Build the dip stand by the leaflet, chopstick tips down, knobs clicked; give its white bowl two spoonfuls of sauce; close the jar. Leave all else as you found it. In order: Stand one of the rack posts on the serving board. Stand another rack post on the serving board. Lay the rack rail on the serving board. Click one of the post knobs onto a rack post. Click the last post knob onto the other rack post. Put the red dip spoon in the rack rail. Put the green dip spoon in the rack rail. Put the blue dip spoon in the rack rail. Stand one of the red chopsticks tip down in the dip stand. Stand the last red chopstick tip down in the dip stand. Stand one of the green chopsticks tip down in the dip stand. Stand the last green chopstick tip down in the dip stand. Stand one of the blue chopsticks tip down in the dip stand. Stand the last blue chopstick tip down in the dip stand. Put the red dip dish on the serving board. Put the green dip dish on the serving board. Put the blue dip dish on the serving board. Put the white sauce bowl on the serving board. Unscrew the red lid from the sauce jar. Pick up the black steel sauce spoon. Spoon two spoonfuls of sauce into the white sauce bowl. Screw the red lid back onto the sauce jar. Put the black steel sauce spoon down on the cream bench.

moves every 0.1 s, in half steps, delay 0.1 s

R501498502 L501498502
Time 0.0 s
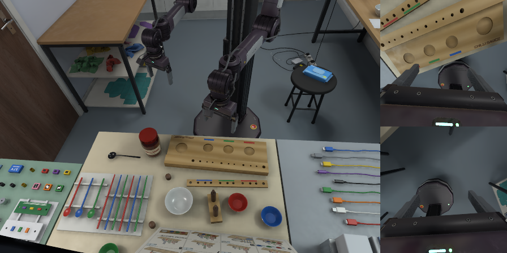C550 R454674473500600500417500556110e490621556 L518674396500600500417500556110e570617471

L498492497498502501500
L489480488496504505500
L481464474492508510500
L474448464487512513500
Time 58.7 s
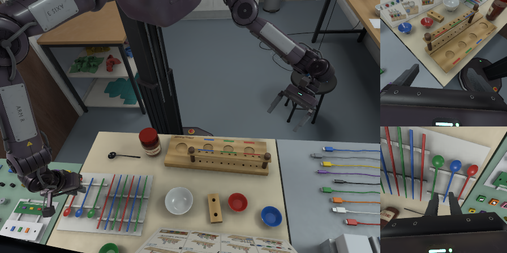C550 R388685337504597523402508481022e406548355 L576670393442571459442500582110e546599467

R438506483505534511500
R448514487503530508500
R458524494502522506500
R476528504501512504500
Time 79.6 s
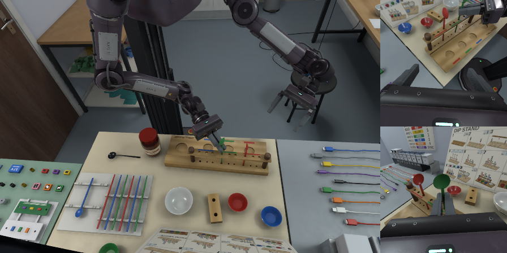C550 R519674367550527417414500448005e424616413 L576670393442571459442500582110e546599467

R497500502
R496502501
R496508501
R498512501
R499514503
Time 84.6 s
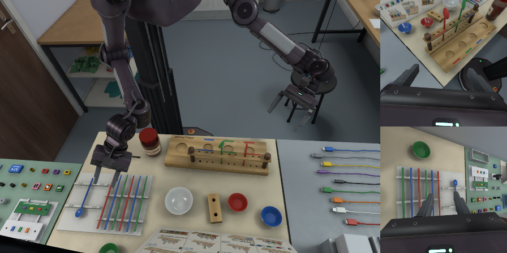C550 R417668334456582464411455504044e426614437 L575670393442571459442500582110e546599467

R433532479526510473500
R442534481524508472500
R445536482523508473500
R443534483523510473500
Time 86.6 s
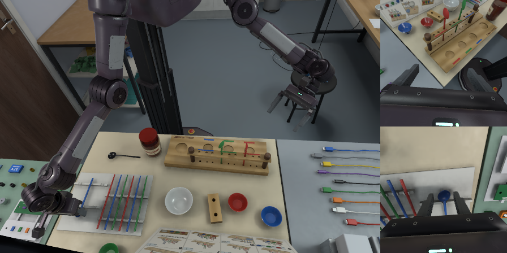C550 R385701324502599512400501509044e431612386 L576670393442571459442500582110e546599467

hold
hold
R499498503
R501500504501500502497
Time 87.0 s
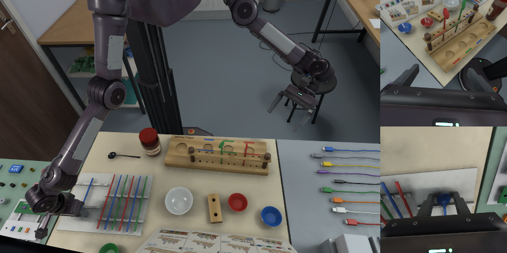C550 R385704324502599512400501509044e431611385 L575670393442571459442500582110e546599467

R499498503
hold
R499498503499500498497
hold
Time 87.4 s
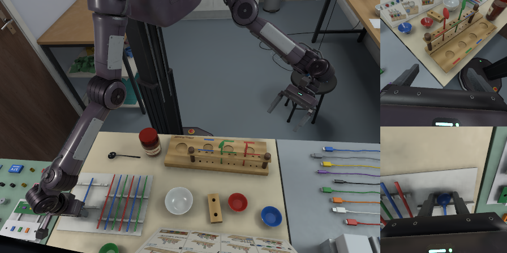C550 R385704324501599512400500509041e431611385 L576670393442571459442500582110e546599467

R499498503498500501497
hold
R501498504500500500497
hold
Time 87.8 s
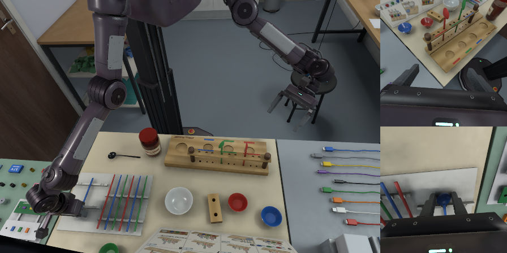C550 R385704324501599512400500509036e431612386 L576670393442571459442500582110e546599467

R499496503500500500497
hold
R499498503500500500497
hold
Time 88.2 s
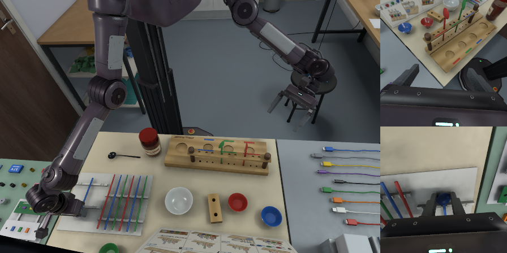C550 R385704324501599512400500509030e431612386 L576670393442571459442500582110e546599467

hold
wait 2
R499478503
R502460503498500501500
R510456508493498512500
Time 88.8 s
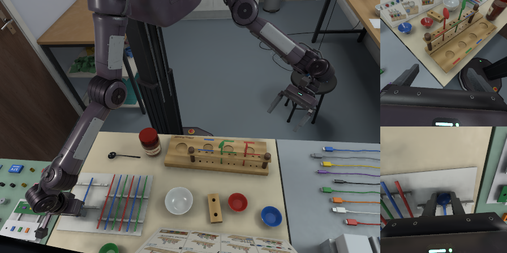C550 R385703324501599512400500509030e431612386 L575670393442571459442500582110e546599467

R522458514490494521500
R531462518484494527500
R534466518482494531500
R535468517483492533500e510512584
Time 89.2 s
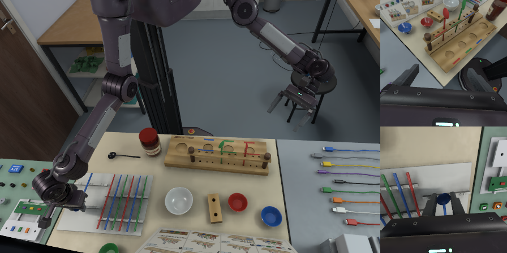C550 R389694326487599504401486507030e438618401 L576670393442571459442500582110e546599467

R535466517482492531500
R535466517482492531500
R537466519479490530500
R539466520478488529500
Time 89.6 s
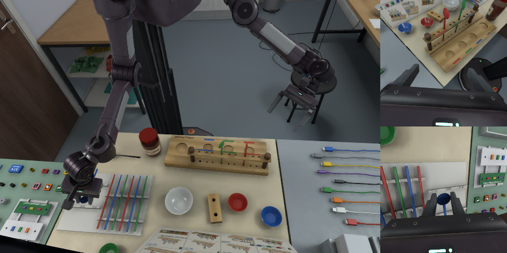C550 R397686330464593489407464504030e437620420 L576670393442571459442500582110e546599467

R541466518477488527500
R544466519476486525500
R544466519475484524500
R545466521476482521500
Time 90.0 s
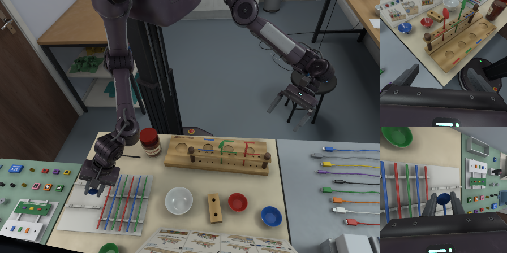C550 R406678333448580470416446504030e429616432 L575670393442571459442500582110e546599467

R547466520474480519500
R548466518473480518500
R551466519472478516500
R554466520473476513500e469478525
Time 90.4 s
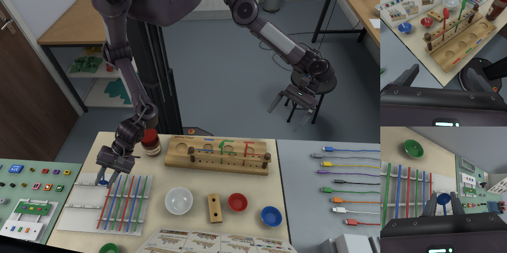C550 R417671337443564448424435504030e427613442 L576670393442571459442500582110e546599467

R555468521475474509500e458476516
R557468520474472505500e466476520
R558468519475472502500
R560470522477472498500
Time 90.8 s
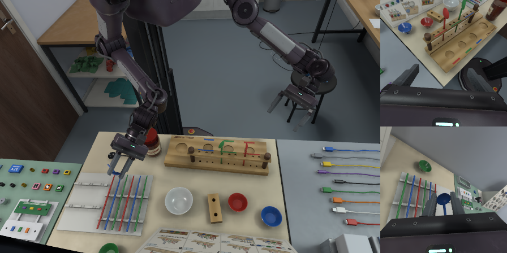C550 R429664341451547426428430503030e420607448 L576670393442571459442500582110e546599467

R562470524478470496500
R562470524478468493500
R562468524479468490500
R565470526484470487500
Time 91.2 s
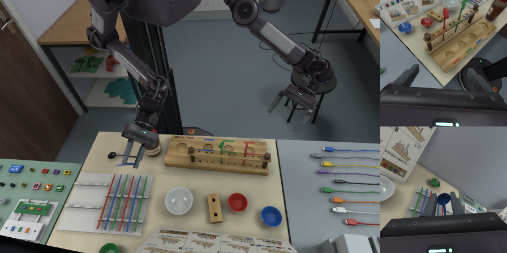C550 R443657346471535411426433498030e413601453 L576670393442571459442500582110e546599467

R567472528485470484500
R567474528488470482500
R567474528491470479500
R565474529492470477500
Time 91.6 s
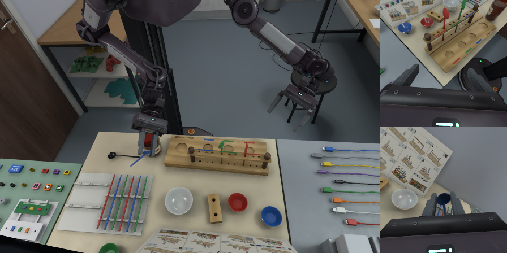C550 R456652351493527404421440489030e407595453 L576670393442571459442500582110e546599467

R563476530494472473500
R563478530498474472500
R566480531500476471500
R566480531502478470500
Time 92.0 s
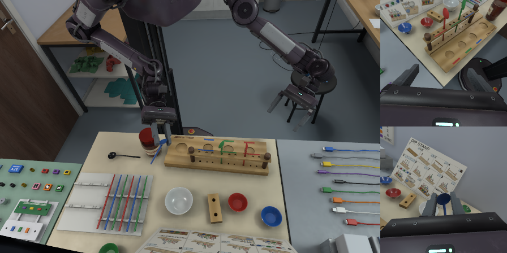C550 R472646358521521404414457472030e401591451 L576670393442571459442500582110e546599467

R564482532503480469500
R562484531505482468500e495506482
R562486531508484468500
R559488531511484469500
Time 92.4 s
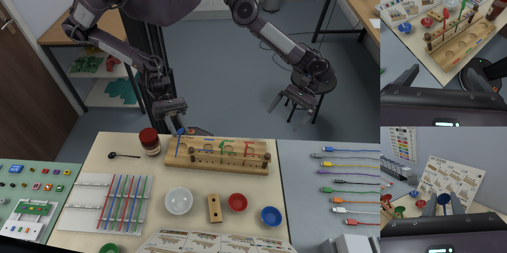C550 R487642364539516409412479458030e399591448 L576670393442571459442500582110e546598467

R552490528509484470500
R534506518504490481500
R514524510502496492500
R503526505
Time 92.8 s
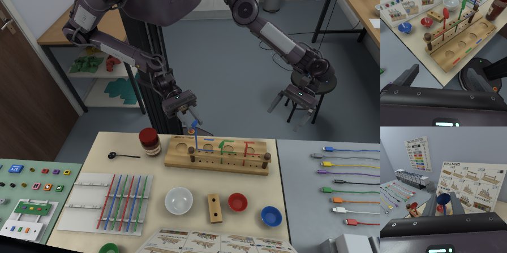C550 R498642370551512415414499449030e400593447 L576670393442571459442500582110e546598467

R499520503
hold
R498500501
hold
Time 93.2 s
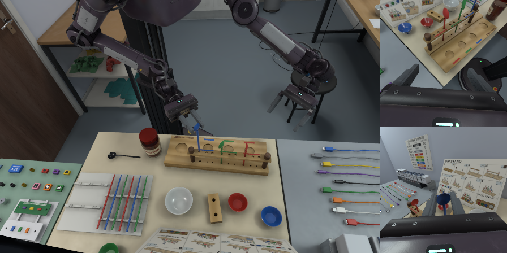C550 R498646370551512415414500448030e402595447 L576670393442571459442500582110e546598467

hold
R497500502
R497504502
R497508502
R498514501
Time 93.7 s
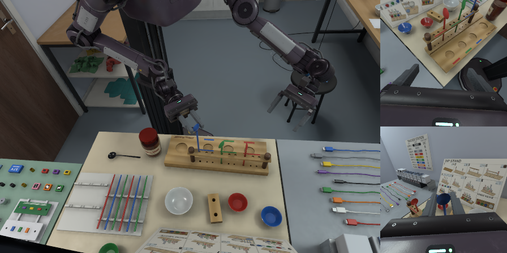C550 R498647370551512415414500448030e401595447 L576670393442571459442500582110e546598467

R499520503
R499524503
R498534501
R500542500
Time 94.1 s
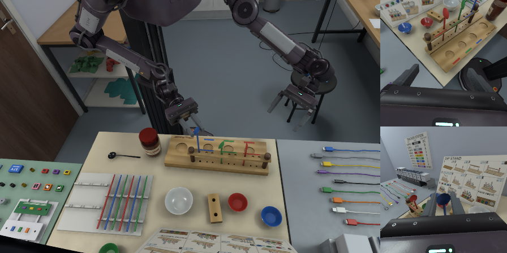C550 R498652370551512415414500448030e403597447 L576670393442571459442500582110e546598467

R498542501
R498538501
R498530501
R499520503
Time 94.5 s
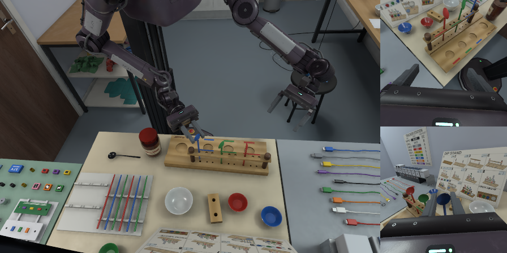C550 R498660370551512415414500448030e407600446 L576670393442571459442500582110e546598467

R499510503
hold
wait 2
R499502503
R499508503
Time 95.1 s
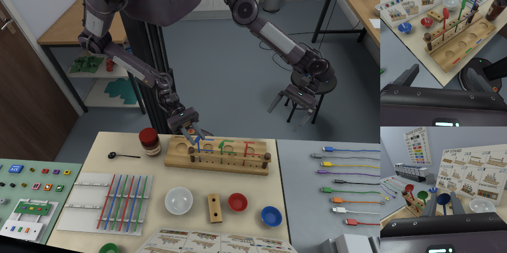C550 R498663370551512415414500448030e409602446 L576670393442571459442500582110e546598467

R498512501
R498514501
R498514501
R499512503
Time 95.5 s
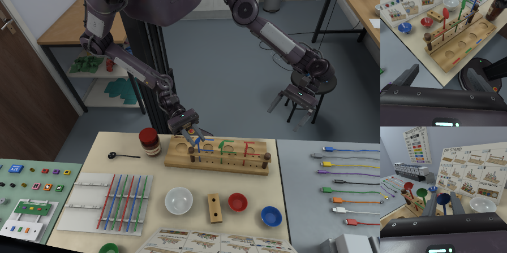C550 R498666370551512415414500448030e410603446 L576670393442571459442500582110e546598467

R499510503
R498506501
R498502501
hold
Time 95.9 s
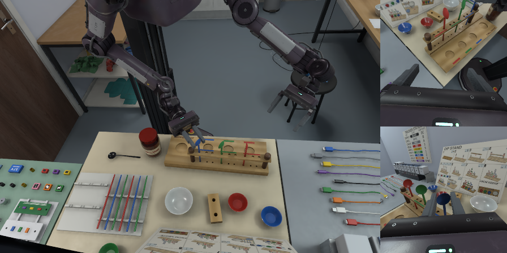C550 R498668370551512415414500448030e412604446 L576670393442571459442500582110e546598467

hold
R498500501500500500510
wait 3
R499498503
hold
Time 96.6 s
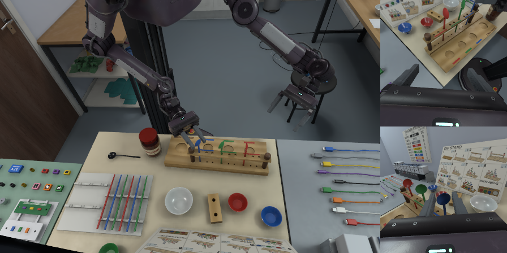C550 R498668370551512415414500448040e412604446 L576670393442571459442500582110e546598467

hold
hold
hold
R488496518
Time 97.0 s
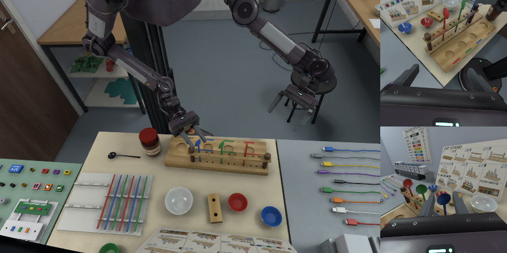C550 R498668370551512415414500448040e412604446 L576670393442571459442500582110e546598467

R476494535502500499500
R463494532510502501500
R456494517519506504476
R452496503529510507500
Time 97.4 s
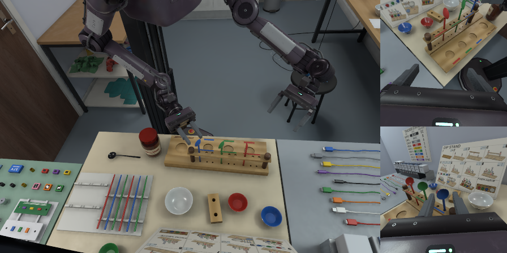C550 R494667375551515415414502449040e408600449 L576670393442571459442500582110e546598467

R450498493533512507500
R448500487534512508500
R448502484534512508500
R448502479534512508500
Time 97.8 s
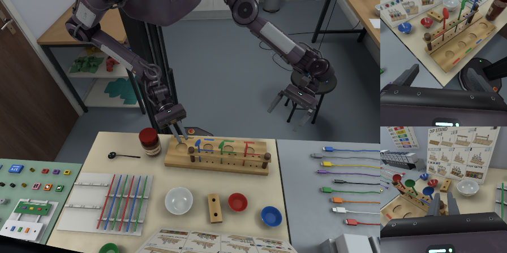C550 R483667374542538418410508457016e400591451 L576670393442571459442500582110e546598467

R446504473534512508500
R445510464536512507500
R445512460536510507500
R446514454534510508500
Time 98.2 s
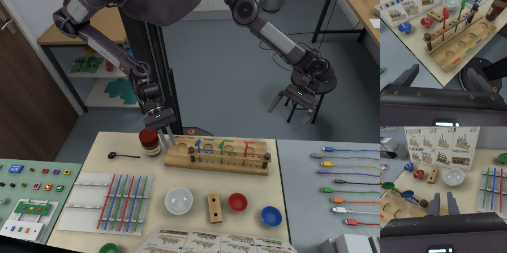C550 R471669368532561428406513469016e394584449 L576670393442571459442500582110e546598467

R445516450534512508500
R444516448534512508500
R443514447536512507500
R441518441537512509500
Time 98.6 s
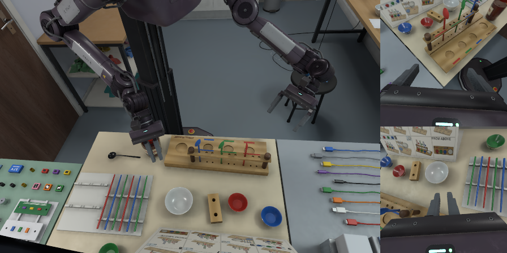C550 R459672357523580444403513480016e388583438 L576670393442571459442500582110e546598467

R441520436535510510500e505534420
R442522431535512510500e517546407
R441524426537512509500e529550392
R442526423536512507500e536540377
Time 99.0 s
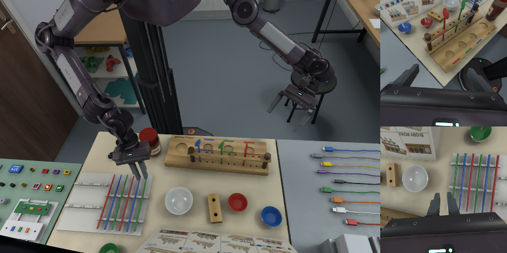C550 R446677342512593466401510492016e388589422 L575670393442571459442500582110e546598467

R445526421533510507500e540524368
R448526422533510507500e547508365
R452526424530510506500e552490362
R459528434526508507500e554476371
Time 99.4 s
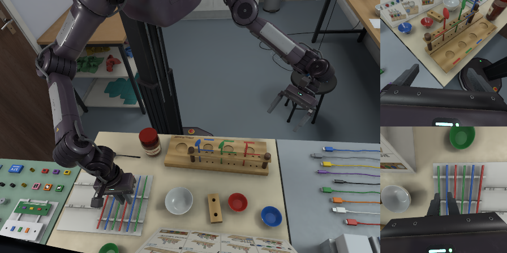C550 R434683323505599490400505503016e397594395 L575670393442571459442500582110e546599467

R462532446523506506500e563474386
R472530468513506506500e553482424
R486528490504504502500e534496465
R494520506
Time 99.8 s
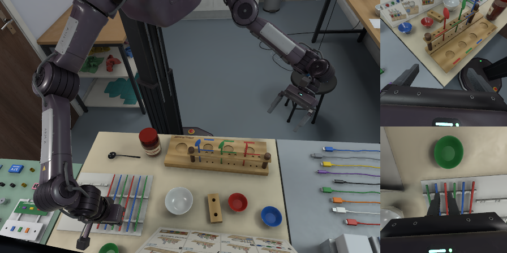C550 R427690310501600507400501509016e408590372 L576670393442571459442500582110e546599467

hold
R499500506
hold
hold
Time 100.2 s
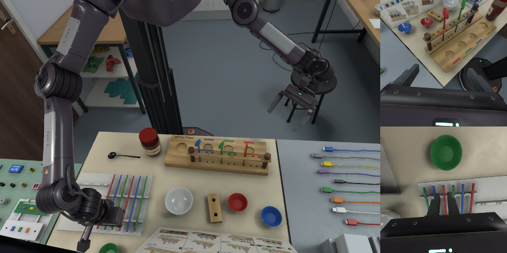C550 R426693311501600507400501509016e410590371 L575670393442571459442500582110e546598467

hold
hold
hold
R502496506
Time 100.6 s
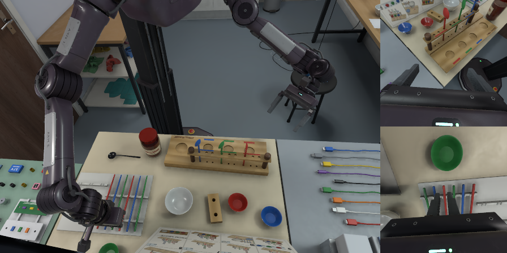C550 R426693311501600507400500509016e410590371 L576670393442571459442500582110e546598467

hold
R499498503
R499498503
R499504503
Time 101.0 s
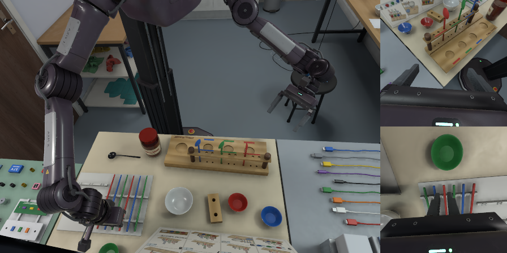C550 R426693311501600507400500509016e410590371 L576670393442571459442500582110e546598467

R499518506
R498530508
R497538507
R499536506
